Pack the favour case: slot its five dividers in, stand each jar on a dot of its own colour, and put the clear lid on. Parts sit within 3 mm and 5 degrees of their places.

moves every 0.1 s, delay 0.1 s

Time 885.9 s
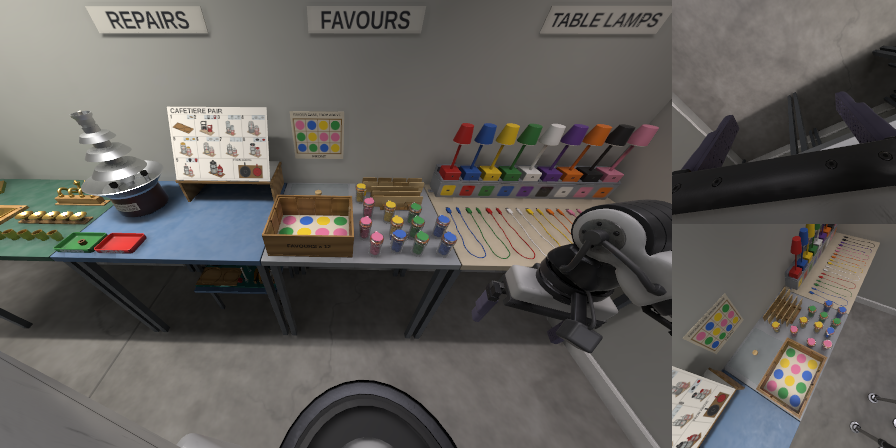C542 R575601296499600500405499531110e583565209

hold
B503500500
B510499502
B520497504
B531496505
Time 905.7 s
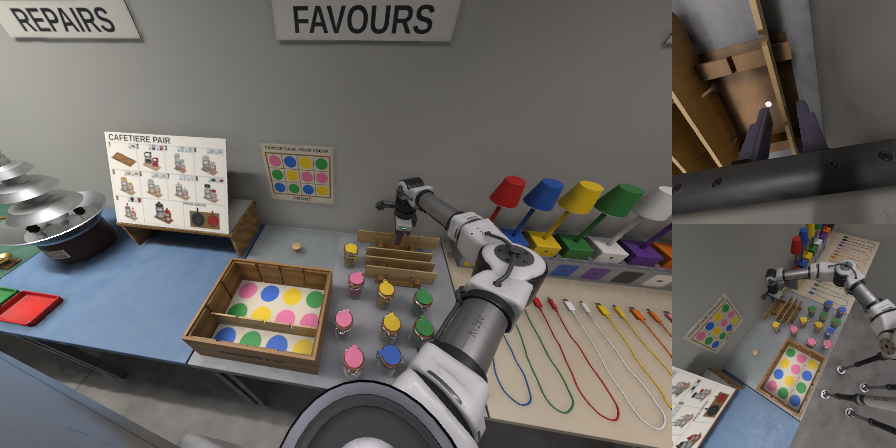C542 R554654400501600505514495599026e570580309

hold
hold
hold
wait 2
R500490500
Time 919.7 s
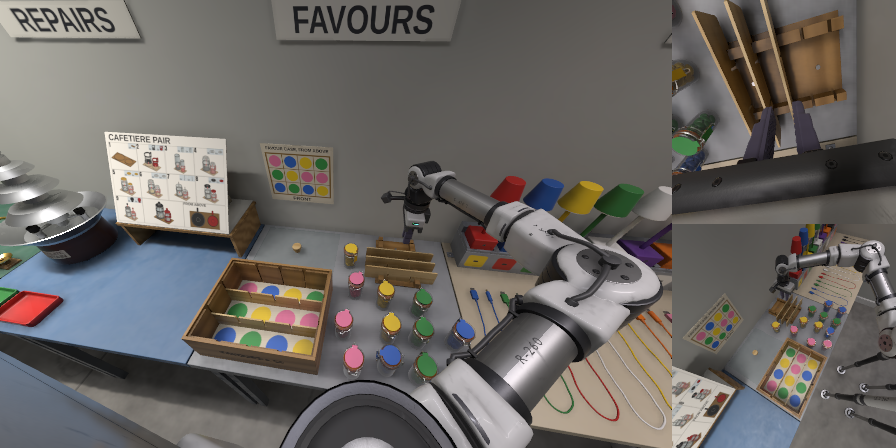C542 R554634380499600500516500599035e580566293

hold
R501500500
hold
hold
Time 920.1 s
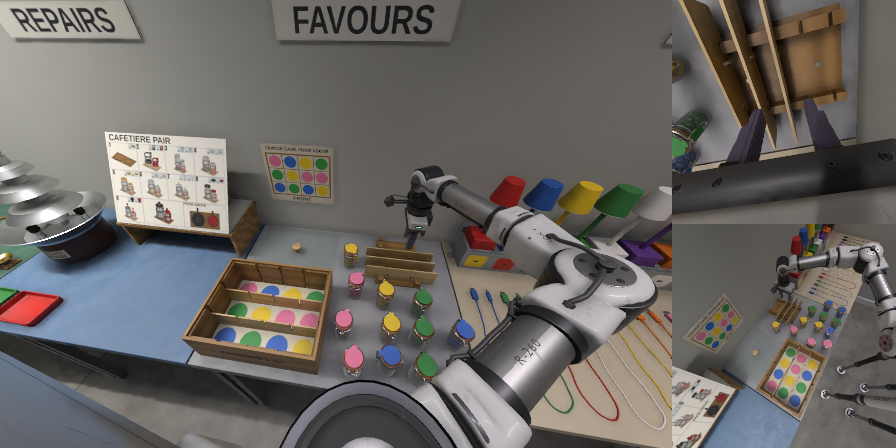C542 R556636380500600500514500599044e580566293

hold
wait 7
R496507501500500500493
R493515501500500500486
R490524501
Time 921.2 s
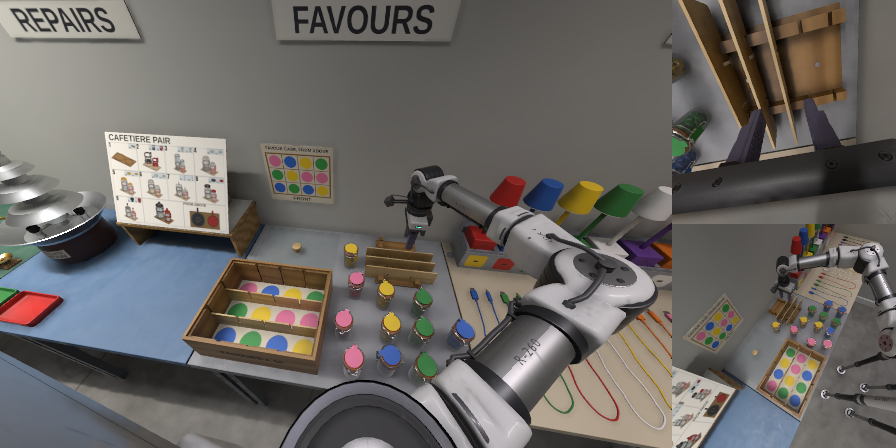C542 R555637380500600500514500599044e580567294

R491528502500500500489
R493530501
R496528501
R498523500
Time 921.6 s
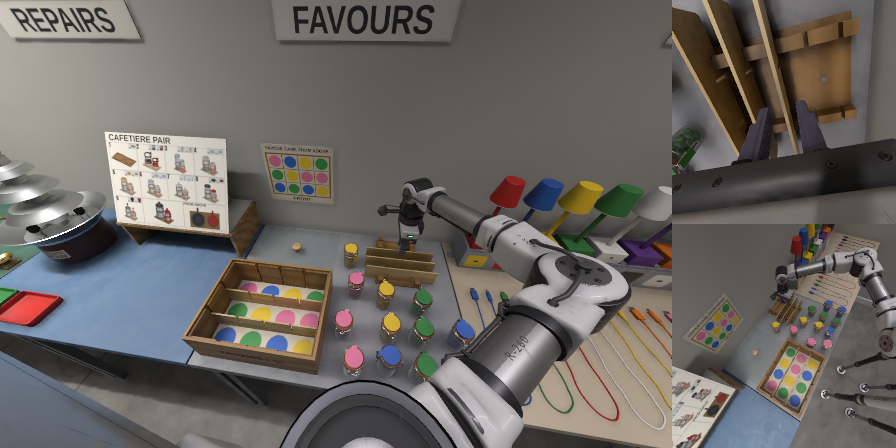C542 R552648380500600500514501599028e579573296

R499517500
R500510500
hold
hold
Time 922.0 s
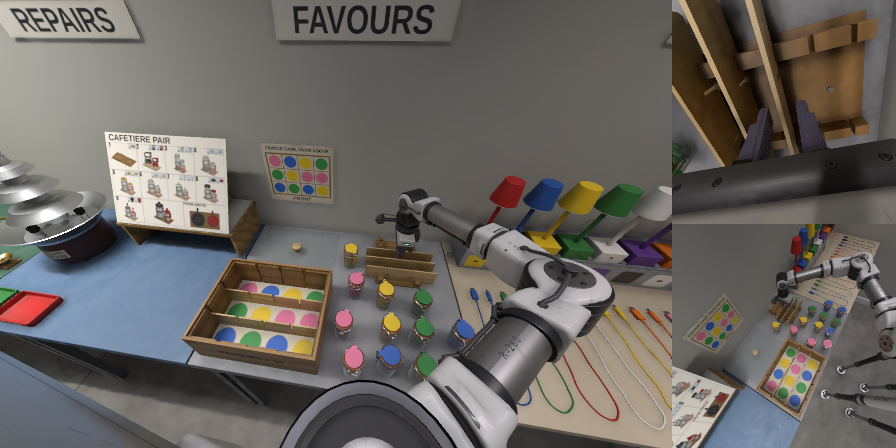C542 R551654380500600500514500599028e579575296

R500500500500500500472
hold
hold
hold
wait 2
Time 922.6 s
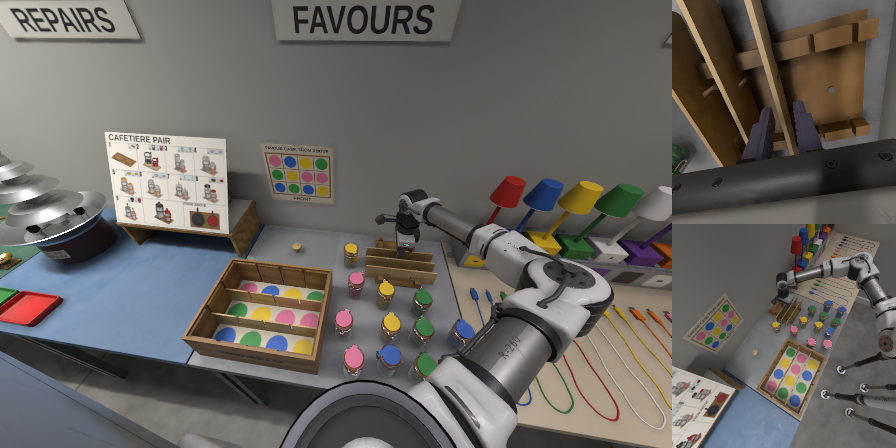C542 R551654380500600500514500599008e579575296

hold
hold
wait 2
R500491500
R500480500
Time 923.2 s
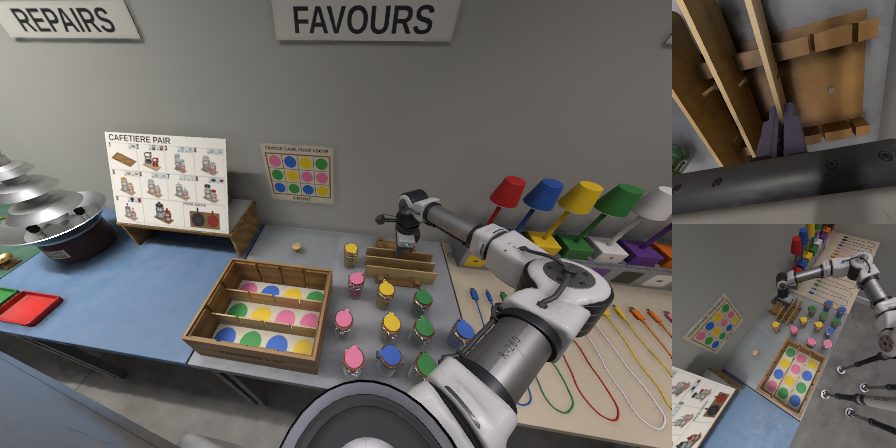C542 R551654380500600500514500599003e579575296

R500467500
R499459500
R498451500500501500500
R495446498500502500500
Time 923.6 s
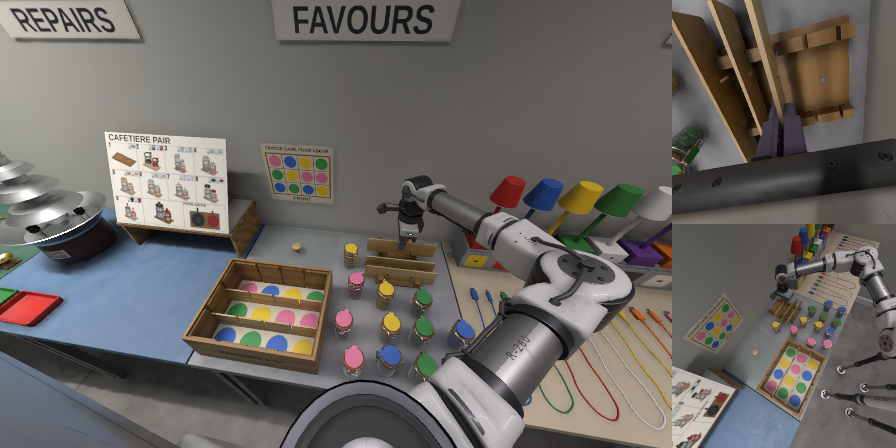C542 R551638380500600500515500599003e579567295

R484450493499507500500
R471459488499512500500
R459476484499516500500
R454489481499519500500
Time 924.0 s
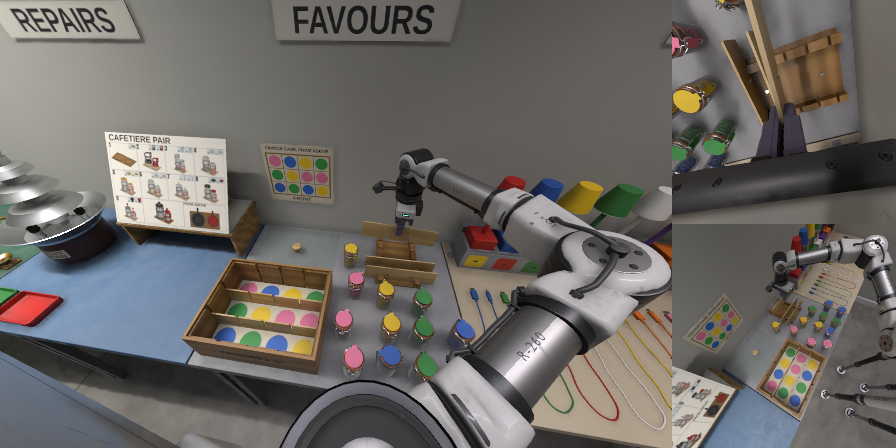C542 R541621376500600499529501596003e578557294

R451498479499520500500
R451500480499520500500
R451501480499520501500
R451500480499520501500
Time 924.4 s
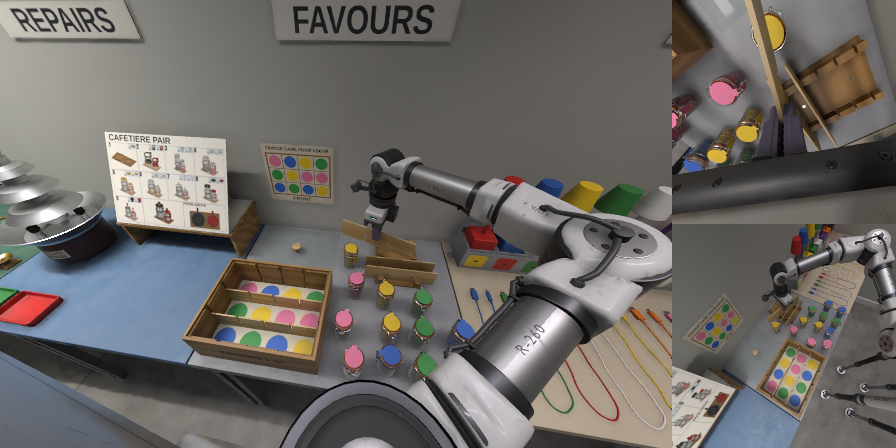C542 R522621368500600498554502584003e575552296

R451500480499520500500
R451500480499520500500e489504517
R451500480499521500500e488506519
R451500480499521500500e485501519
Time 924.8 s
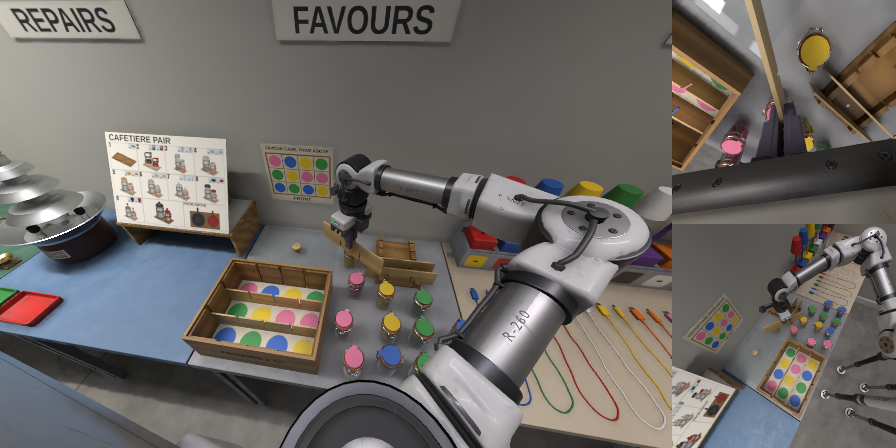C542 R502621360499600497575503566003e570552302

R451499480499520499500e480493520
R451500479499520500500e480505523
R451500480499520500500e479506524
R451500480499520500500
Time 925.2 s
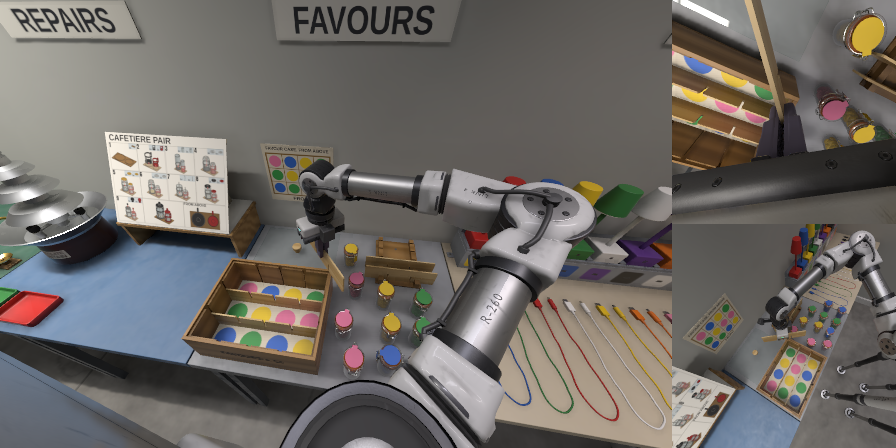C542 R482621352499600495590503543003e562552311

R451499480499520499500
R451500479499520499500e469500524
R451500480499521500500e469509525
R451500480499521500500e466506523
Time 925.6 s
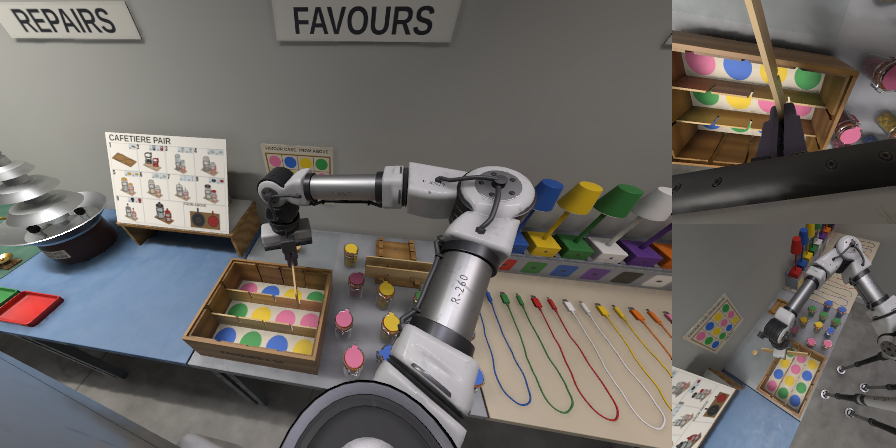C542 R463621343499600494599502516003e550551321

R451499480499520499500
R451500480499519499500
R452503481499516500500
R456505482499511500500
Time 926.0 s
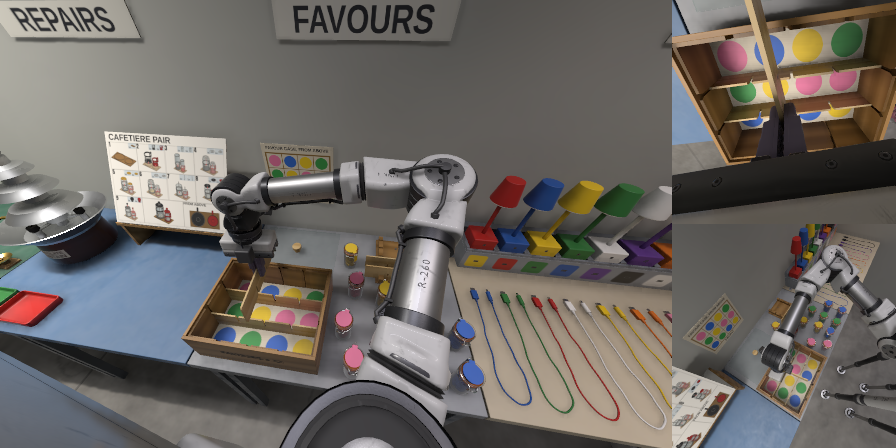C542 R443621335499600493600500490003e533549328

R465506485
R475506489500502500500
R487504495
hold
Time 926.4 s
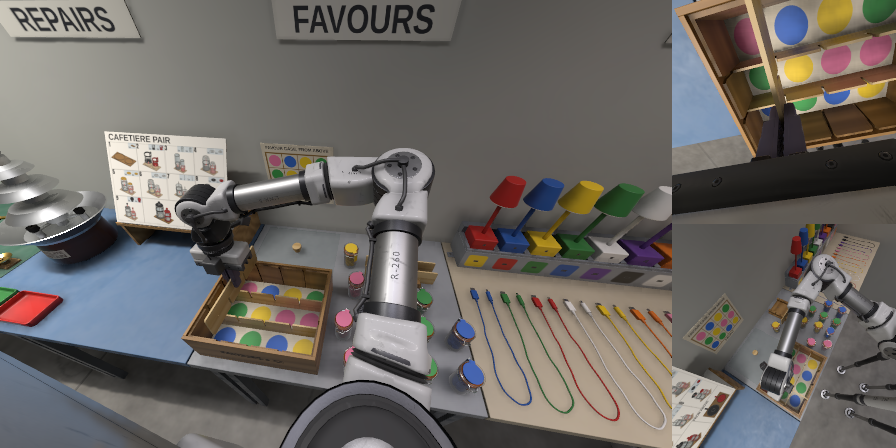C542 R432623330499600493599500485003e522549331

hold
hold
hold
R500506500
R500512499
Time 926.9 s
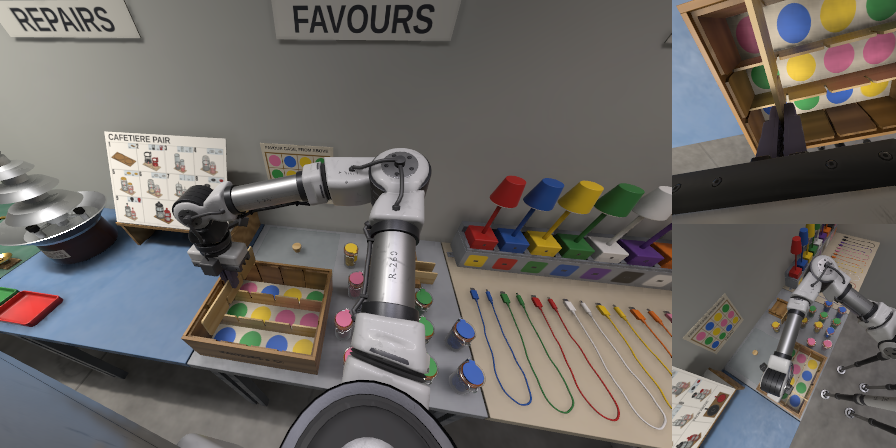C542 R432623331499600493599500485003e522549331

R500513500
R500509501
R500505501501499500500
R500504501503499500500
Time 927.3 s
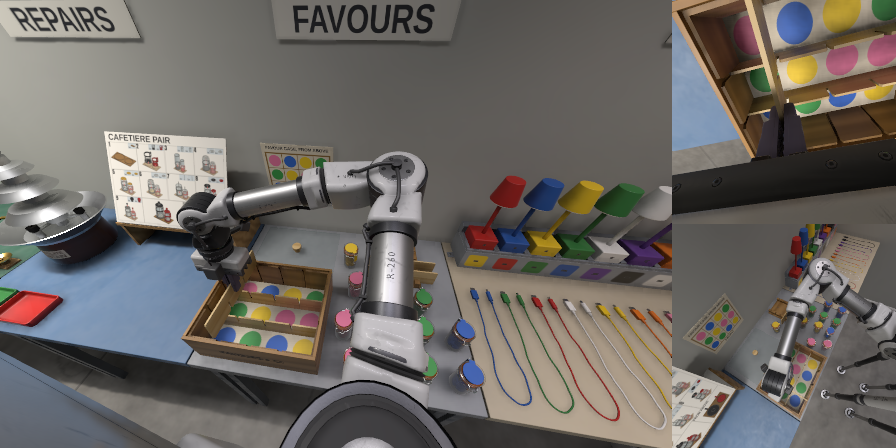C542 R432628331499600493599500485003e522551332

R500505500504500500500
R500506499504500499500
R500508499
R500510499502500500500
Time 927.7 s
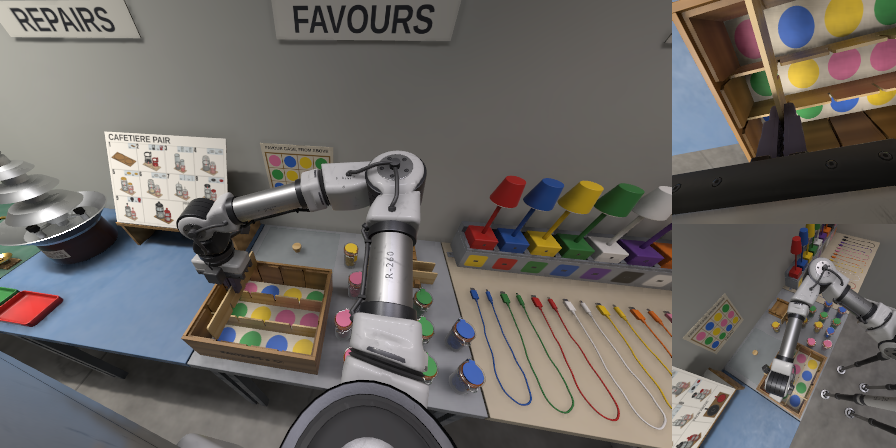C542 R432630331500600498599500486003e521550332

R500516499
R500520499
R500524499
R500526500
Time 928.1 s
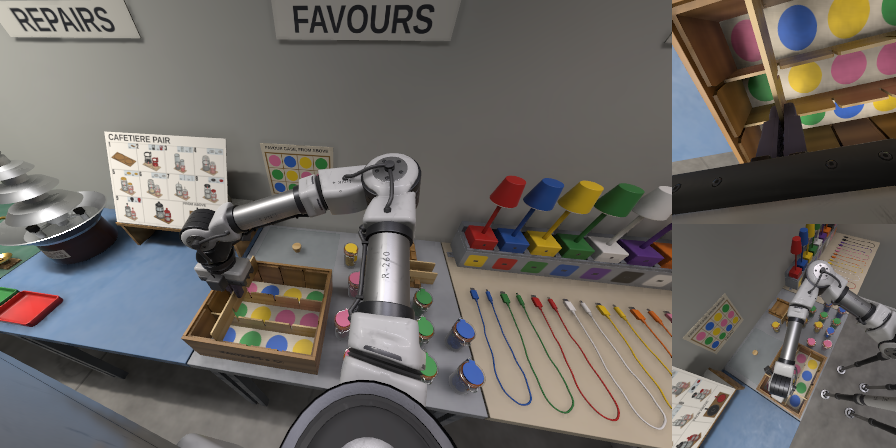C542 R432637330500600499599500486003e520554333

R500528500
R500527500
R500525500
R500520500
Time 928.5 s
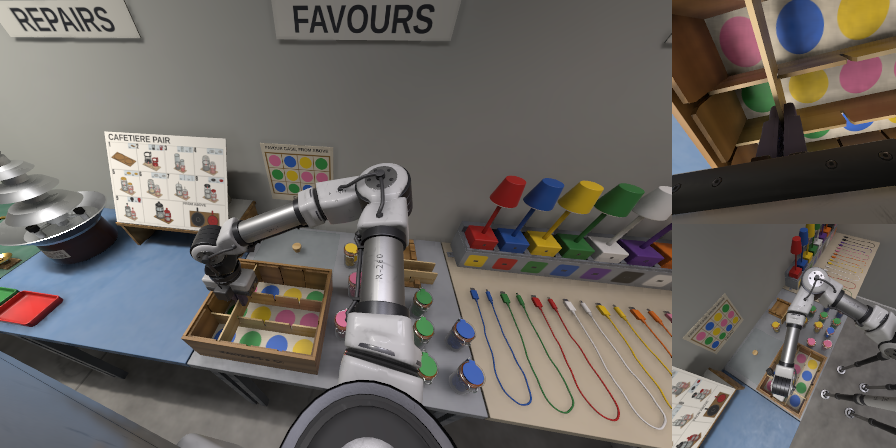C542 R432647330499600499599500486003e518559335

R500515500
R500510500
R500505500
R500502500
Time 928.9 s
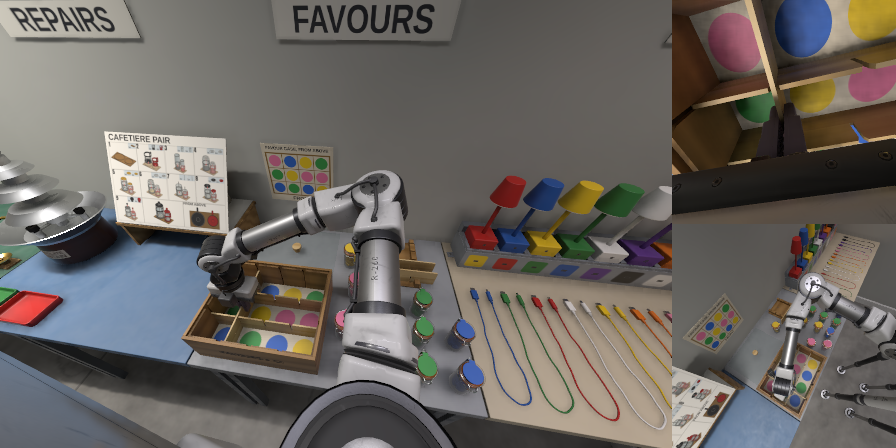C542 R432653330499600499599500486003e517561336

hold
hold
R500501500500500499525
hold
hold
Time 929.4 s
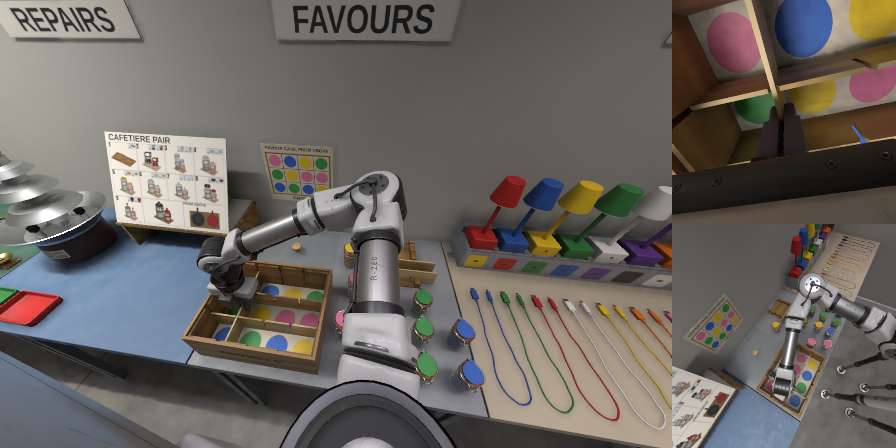C542 R432653330500600499599500486004e517561336

hold
hold
hold
hold
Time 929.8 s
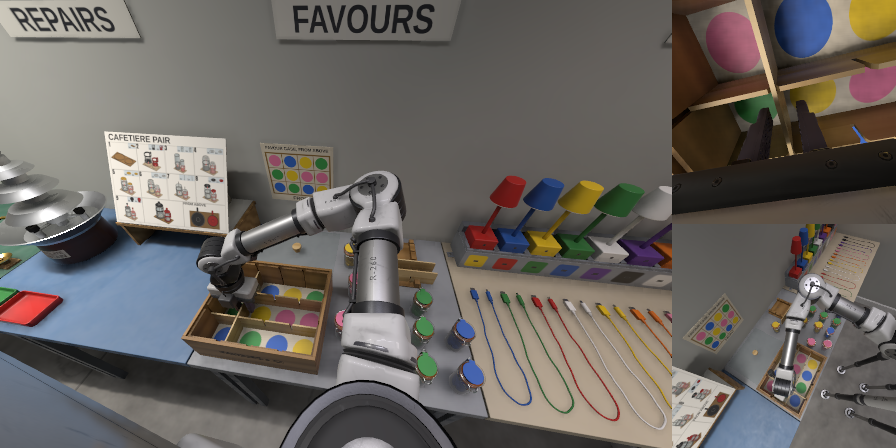C542 R432654330500600499599499486028e517562336

hold
R500489500
R500476500
R500461500
R503454501500499500500
R514452505500495500500
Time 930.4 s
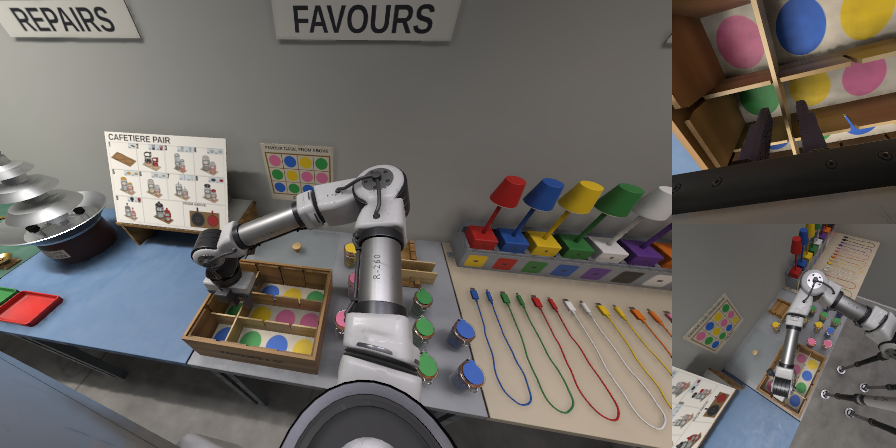C542 R432643330500600499599500486028e519554334

R527458508500489500503
R539474512500484500500
R546490515500481500504e547503485
R550500517500480500500
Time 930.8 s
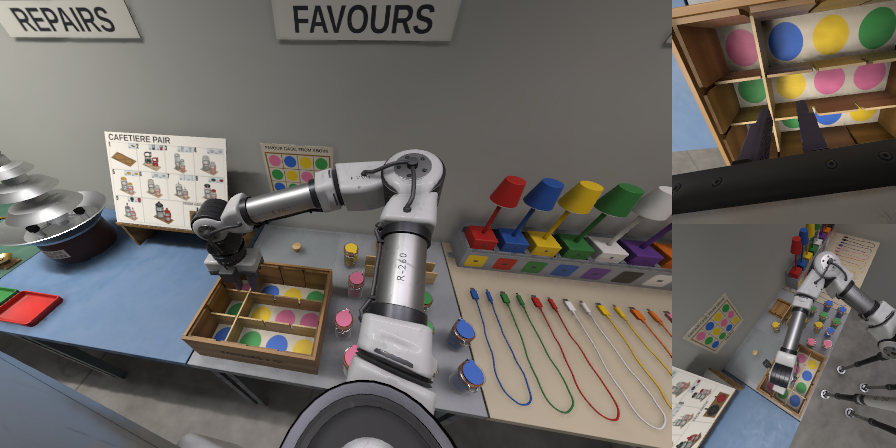C542 R444628334500600499600500502028e535550328

R551502516499479500505
R551502516500479500500
R551502516500479500500
R551502516500480499500
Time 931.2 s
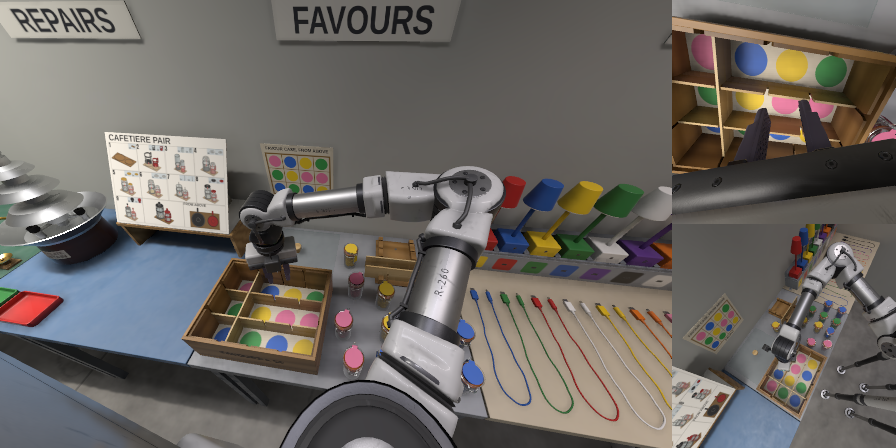C542 R464629341499600499595501530033e553553319

R550501516500480499503
R550501516500479500500
R551501516500479500500
R551501516500479500500
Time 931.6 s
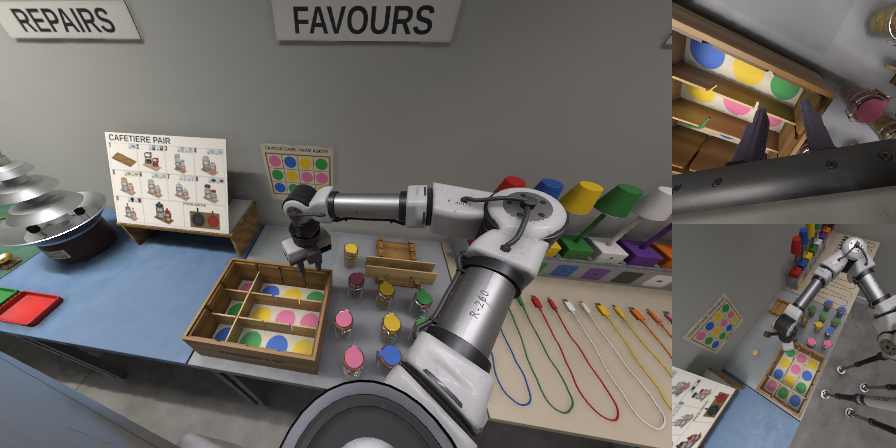C542 R484630347499600499583501556036e567557308

R550501516500479500503
R550501516500479500500
R551501516500479499500
R550501516500479499500
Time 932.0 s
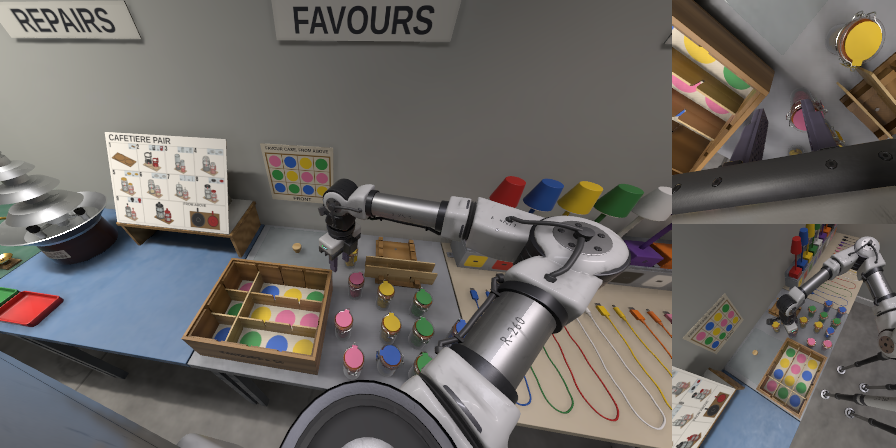C542 R504630354499600499564501577039e576560297

R550502516500479500503
R550502516500479500500
R551501516501480500500
R551502517501480500500
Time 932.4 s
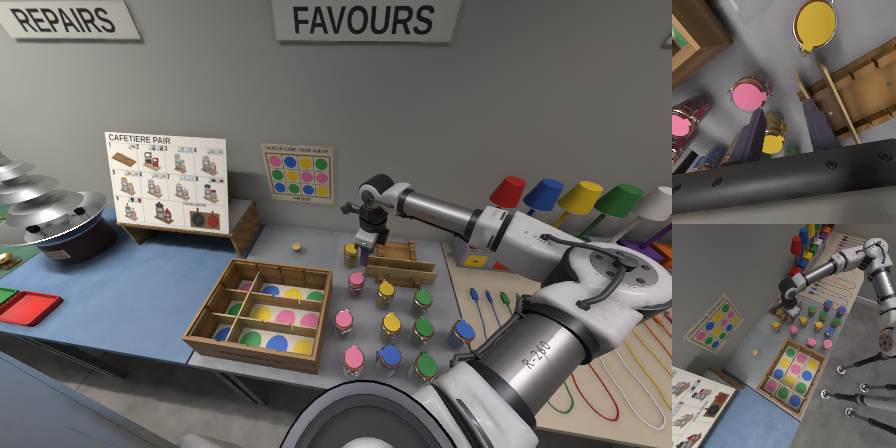C542 R524631360499600499539501592042e582563289

R553503517500481500500
R551507516500485499500
R547509515500491499500
R536510512500495500500
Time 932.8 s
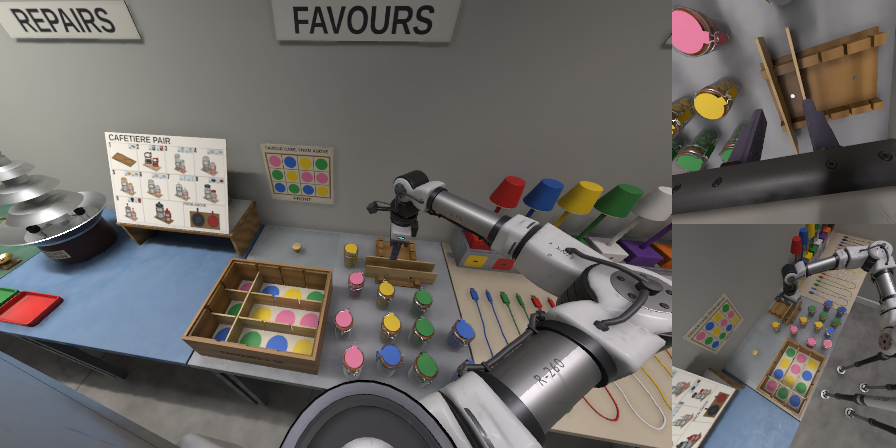C542 R545633367499600499517501599042e584567285

R527509508
R514506504
hold
hold
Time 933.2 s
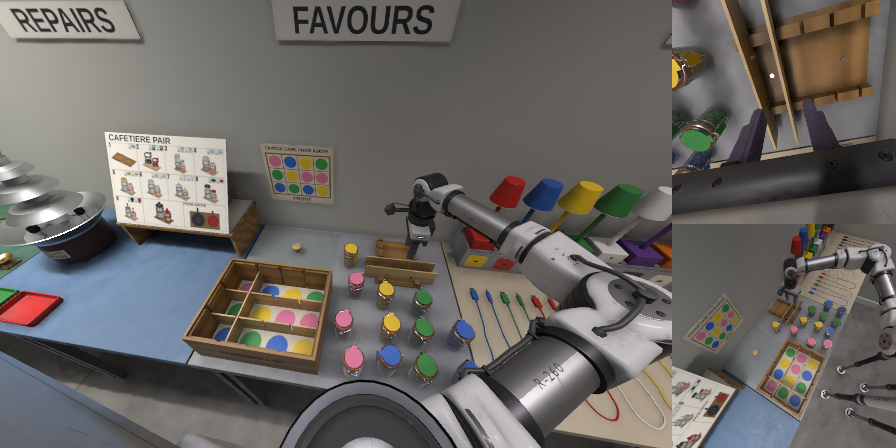C542 R554636370499600499514501599042e585569285

hold
hold
R497507501500500499495
R493514502501500499488
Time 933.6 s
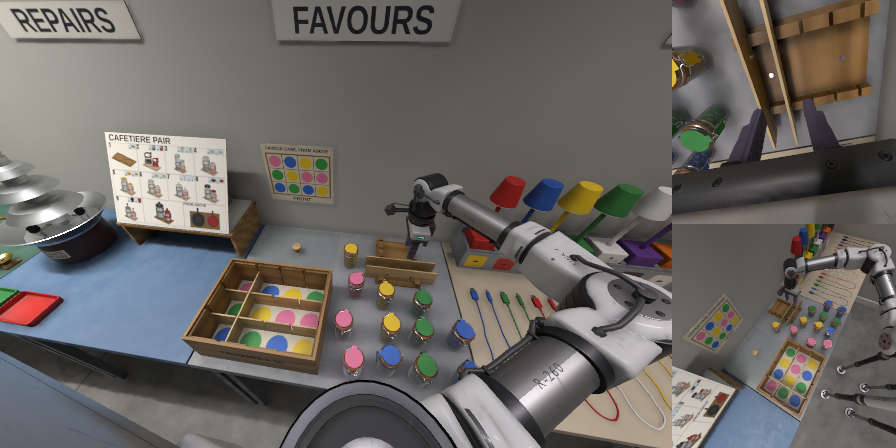C542 R554637370499600499514501599042e585569285

R490523502
R491528502500500500491
R493530501
R495528501
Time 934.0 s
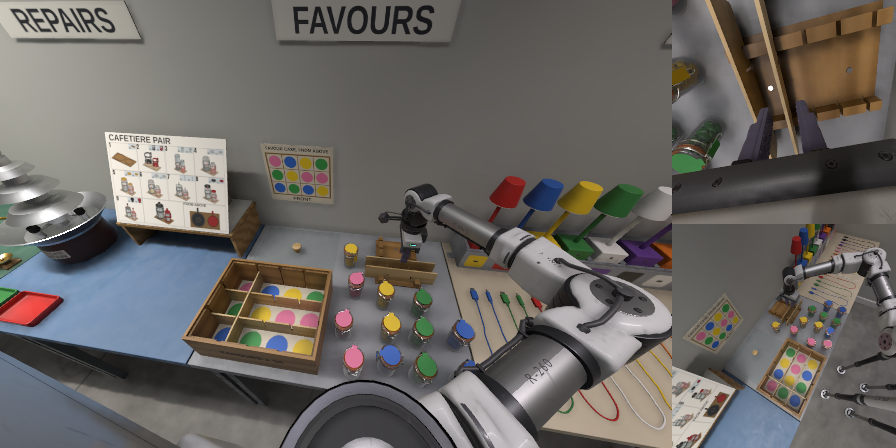C542 R551647371500600499514501599028e584574288

R498522500
R500517500
R500510500
hold
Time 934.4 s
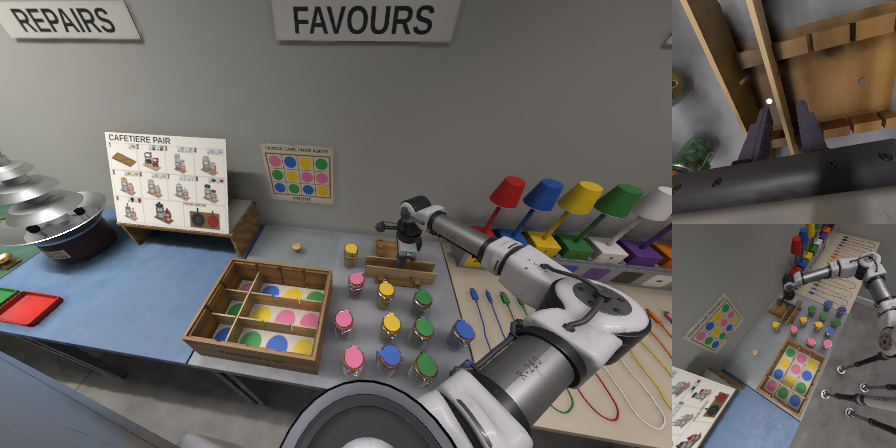C542 R550654371500600500514501599028e584577288

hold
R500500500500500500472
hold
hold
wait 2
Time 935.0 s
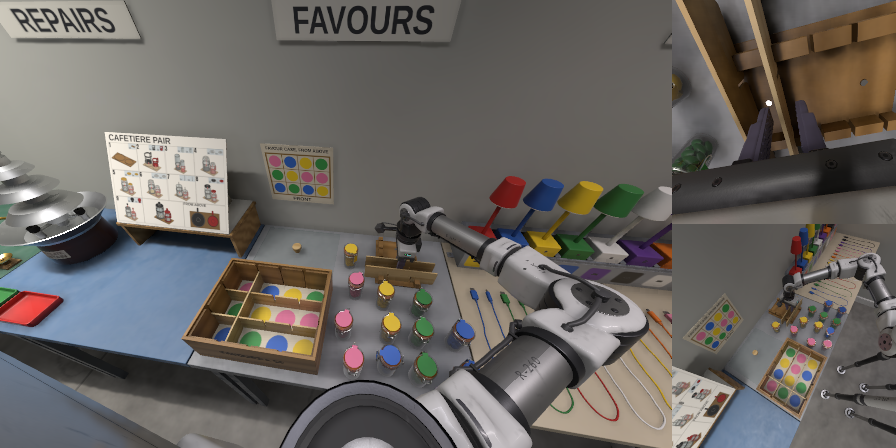C542 R550654371500600500514500599012e584577288

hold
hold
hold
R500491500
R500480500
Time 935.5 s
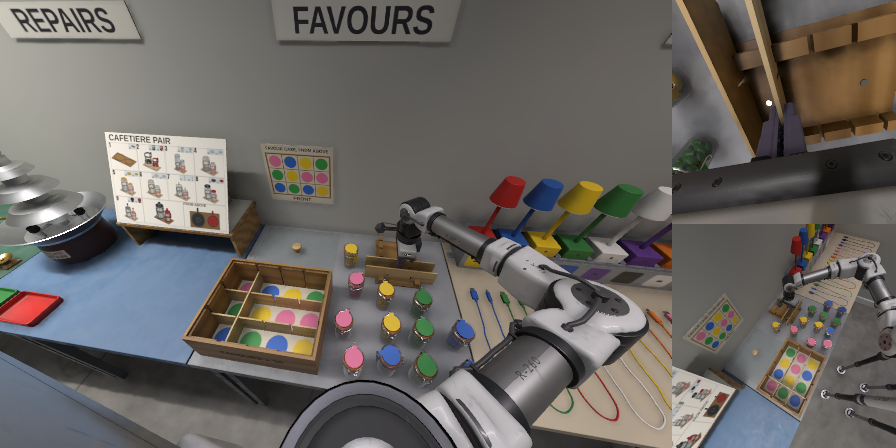C542 R550654371500600499514501599003e584577288

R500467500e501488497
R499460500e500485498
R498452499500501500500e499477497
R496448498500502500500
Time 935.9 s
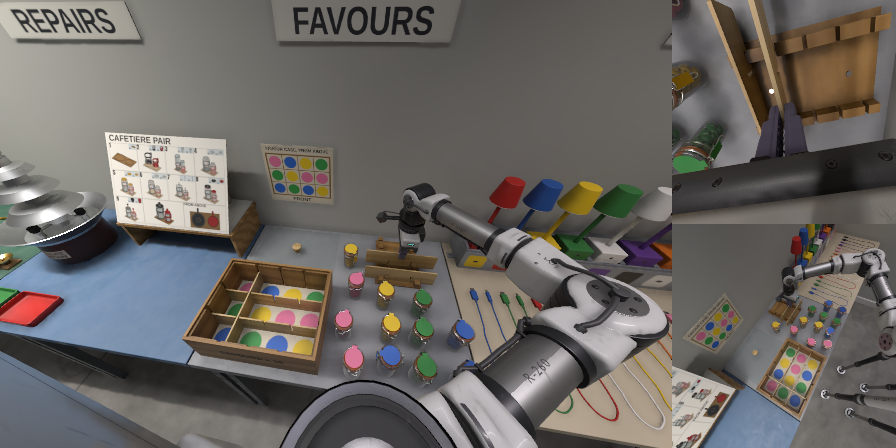C542 R550638371500600500515500599000e584570287

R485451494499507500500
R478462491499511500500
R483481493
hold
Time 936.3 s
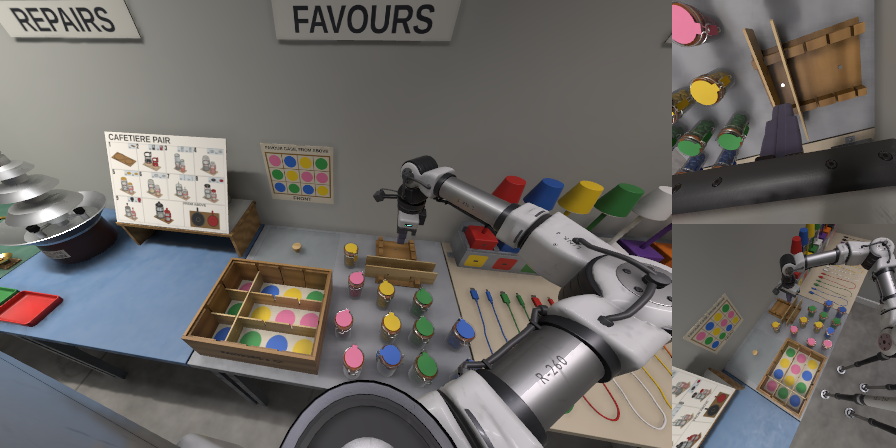C542 R544622368500600499525500597000e583561287

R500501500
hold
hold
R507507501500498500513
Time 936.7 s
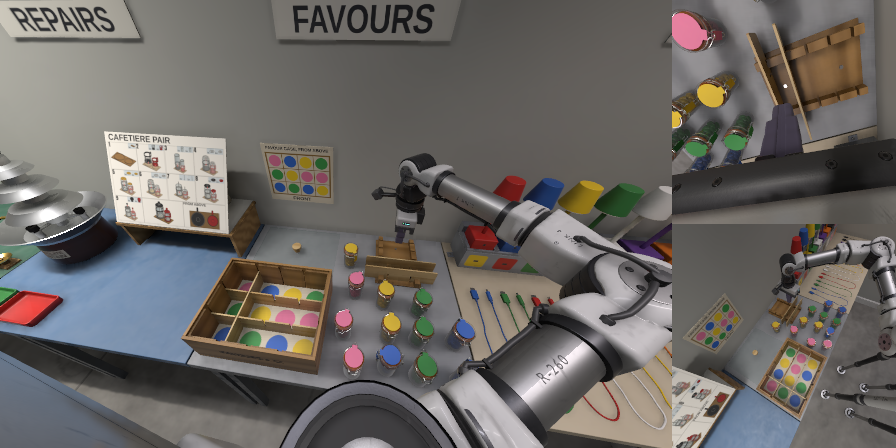C542 R543622368500600499525501597000e583561287

R514516502500496500533
R521524503500495500500
R522526504501494501540
R520523504501494500540
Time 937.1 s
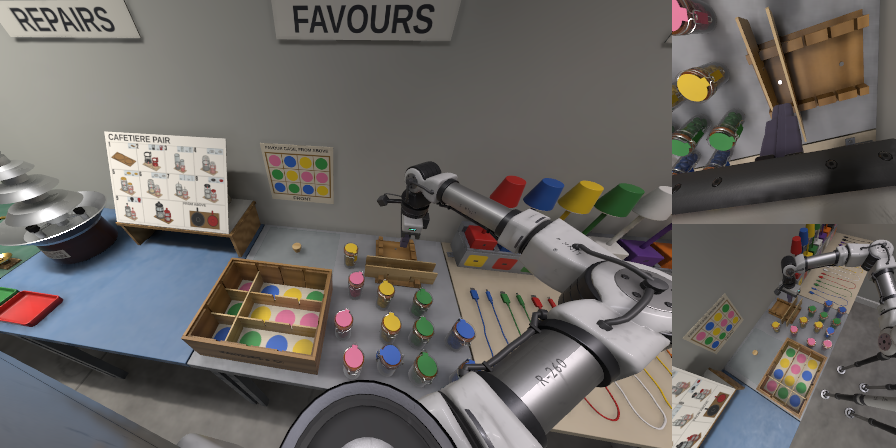C542 R550630369500600499519501598012e584566285

R515518502500495500532
R509510502
hold
R500500500
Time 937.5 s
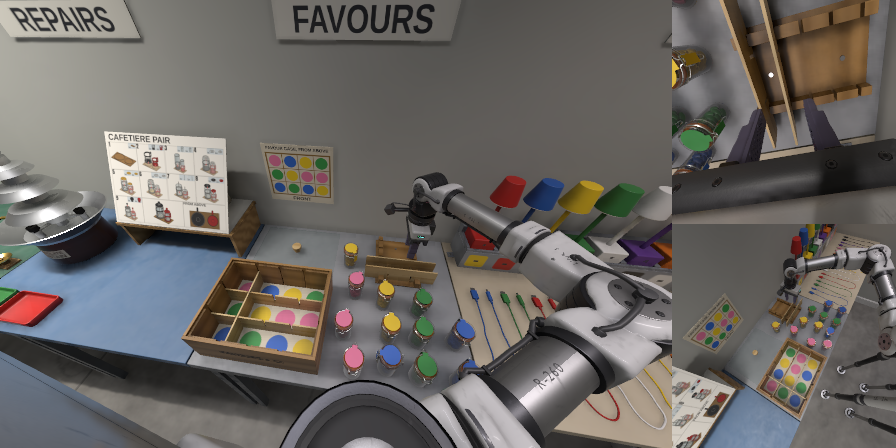C542 R554635370500600499514501599044e585569285

hold
hold
R497507501500500500494
R493515501500500500486
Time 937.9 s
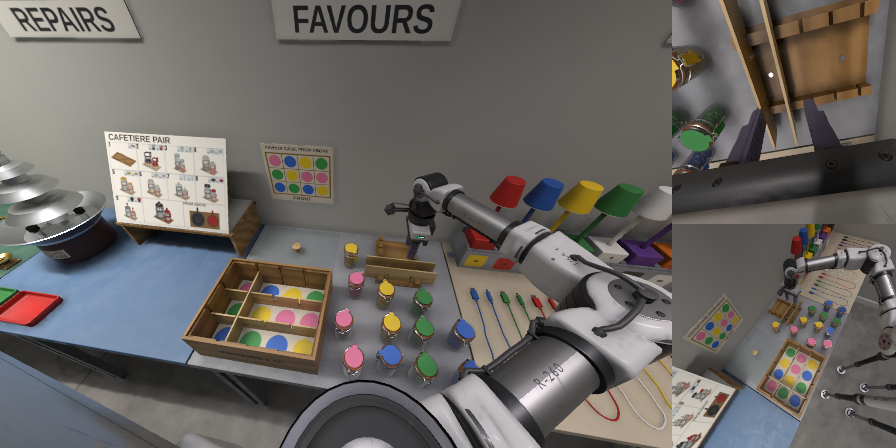C542 R554636370500600499514501599044e585569285

R490524501
R491528501501500500484
R493529501
R495528501
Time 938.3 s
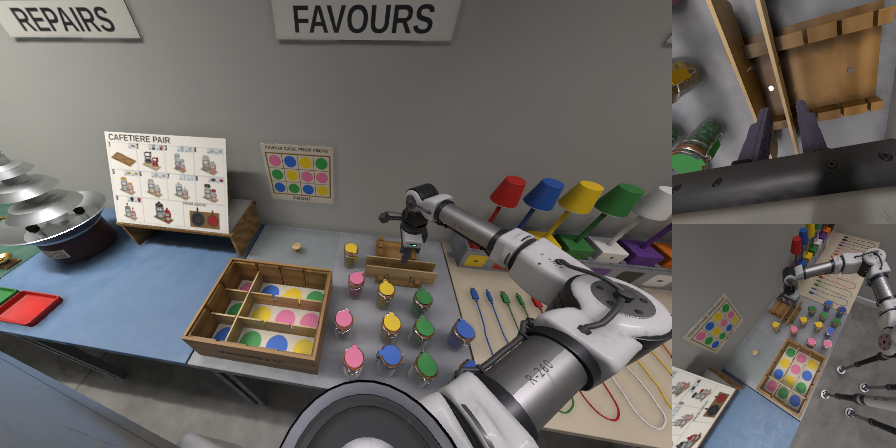C542 R551646370500600500514500599028e584574287

R498523501
R499518500
R500509500
R500503500
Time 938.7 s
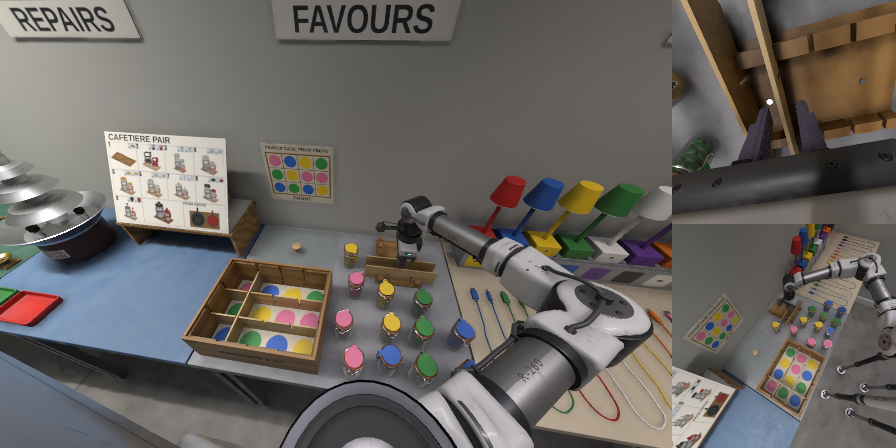C542 R550654370500600500514500599028e584578288

hold
R500500500500500500472
hold
R500500500
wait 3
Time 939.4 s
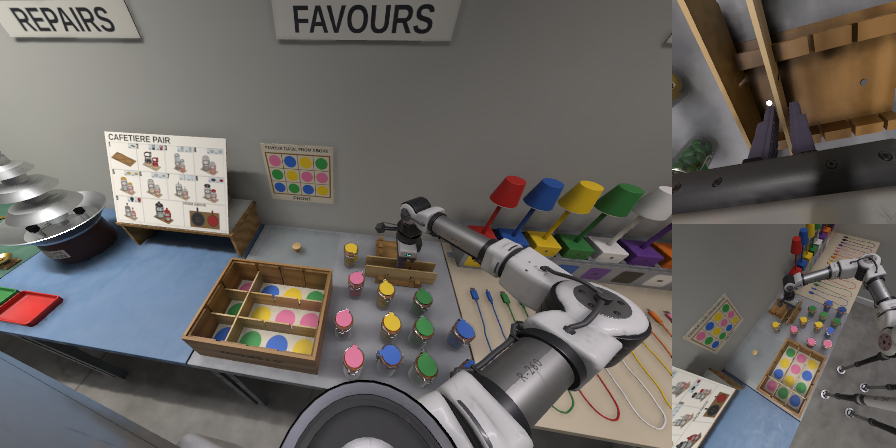C542 R550654371500600500514500599004e584578288

hold
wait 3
R500491500
R500481500
R500468500
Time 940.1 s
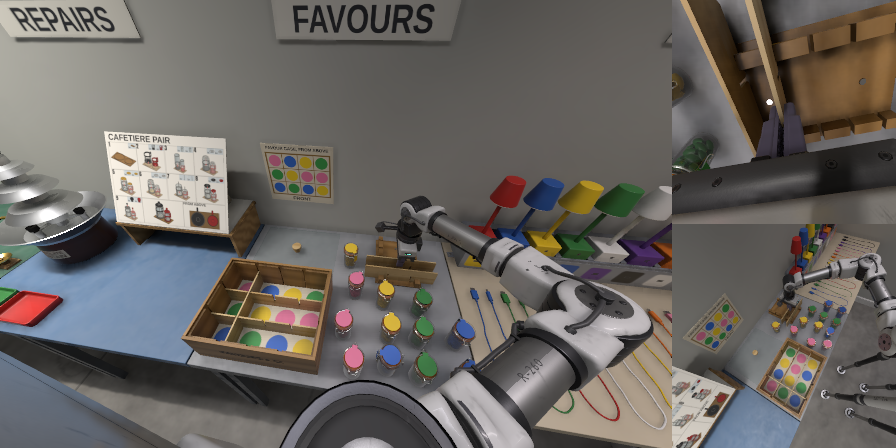C542 R550651370500600500514500599003e584576287

R500461500
R499452499
R496447498500502500500
R485450494499507500500
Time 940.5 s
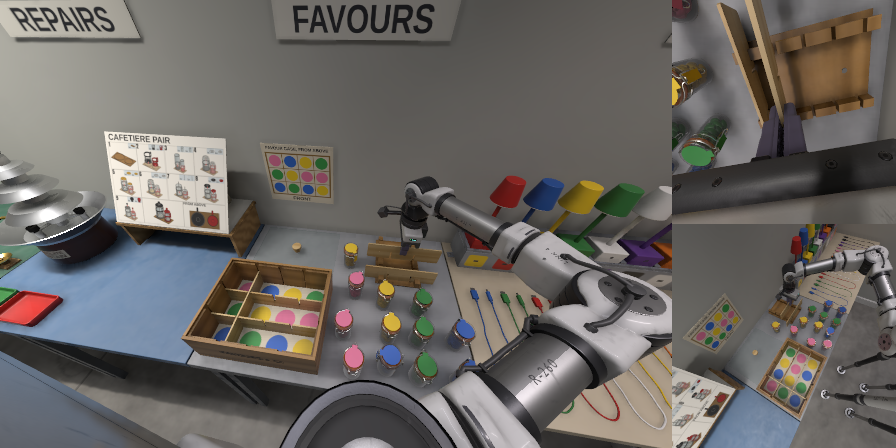C542 R549633370500600501515499599003e584566286

R474459490499513500500
R465475486499517500500
R462488484499519500500
R460497483499520501500
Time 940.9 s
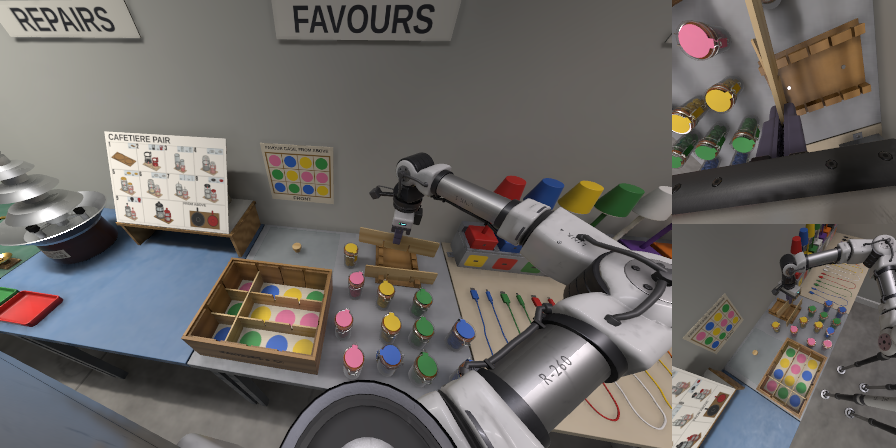C542 R537621365500600499536501593003e582558287

R460499483499520501500
R461500483499520500500
R460500483499520500500
R460500484499520500500
